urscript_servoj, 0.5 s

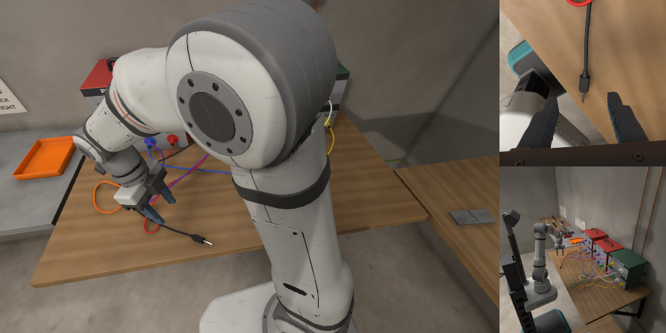R joints -44 13 113 -5 69 165, 354 255 140, -13 -24 -96, 88 -48 0, 50. Torso joints 442. Base. Head -15 47. Camera 0 129 624, 66 -17 -73, -25 -97 0
servoj([-0.7648, 0.2266, 1.9804, -0.0934, 1.1977, 2.8769])
rq_move(140)
set_torso([0.442])
set_base([0.000, 0.000, 0.0000])
set_head([-0.2557, 0.8148])

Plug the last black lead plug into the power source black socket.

servoj([-0.7618, 0.4150, 2.1071, -0.1766, 1.1058, 2.9478])
rq_move(167)
